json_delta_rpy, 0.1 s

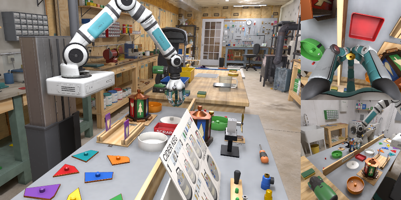R 497 326 165, 6 7 -100, -71 71 0, 19, tips 0 -16 146, 16 -5 146, 11 14 146, -12 16 146, -18 -6 146. Base. Camera 770 -1040 554, -29 92 -26, 95 30 1

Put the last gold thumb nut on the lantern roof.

{"arm": {"grip": 0.03}, "base": {"forward": -4.5, "left": -5.3, "turn_left": 0.0}}
